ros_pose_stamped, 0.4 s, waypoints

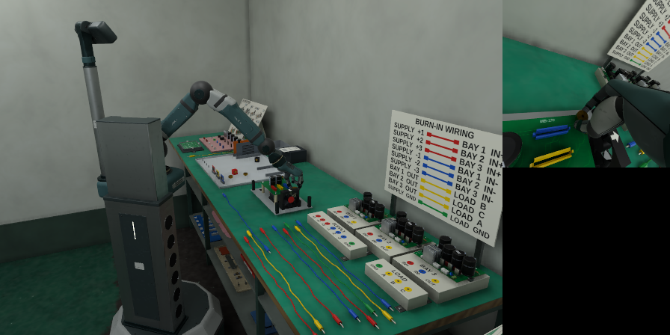R 220 -604 877, 18 -1 -98, -1 -100 1, 8, tips 16 31 124, 15 63 125, 6 45 63. Base. Camera -1329 -916 1527, 90 30 -33, 31 -95 -3
pose: {position: {x: 0.2198, y: -0.6043, z: 0.8773}, orientation: {x: 0.996, y: -0.007, z: 0.091, w: 0.004}}
gripper: {position: 0.0082}
thumb: {thumb_x: 0.0158, thumb_y: 0.0308, thumb_z: 0.1242}
index: {index_x: 0.0152, index_y: 0.0631, index_z: 0.1251}
middle: {middle_x: 0.0064, middle_y: 0.0449, middle_z: 0.0629}
base: {forward: 0.0000, left: 0.0000, turn_left: 0.000}

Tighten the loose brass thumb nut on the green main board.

pose: {position: {x: 0.2188, y: -0.6043, z: 0.8772}, orientation: {x: 0.991, y: -0.050, z: 0.123, w: 0.009}}
gripper: {position: 0.0000}
thumb: {thumb_x: 0.0172, thumb_y: 0.0522, thumb_z: 0.1171}
index: {index_x: 0.0182, index_y: 0.0428, index_z: 0.1179}
middle: {middle_x: 0.0063, middle_y: 0.0441, middle_z: 0.0630}
base: {forward: -0.0001, left: 0.0000, turn_left: -0.001}
